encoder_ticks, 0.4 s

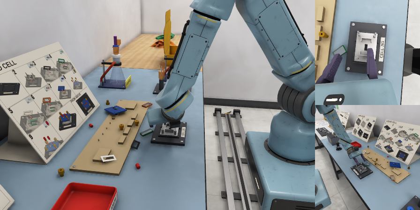R joints -24 33 -8 130 -76 55 -51, 444 -18 60, 8 -71 -70, -96 -25 14, 63. Torso joints 461. Base. Camera 381 765 459, 13 -91 -40, -99 -14 1
1777,2425,1963,3523,1184,2678,1472,63,461,0,0,2048

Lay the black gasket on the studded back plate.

1919,2362,2065,3499,1236,2459,1111,49,461,0,0,2048
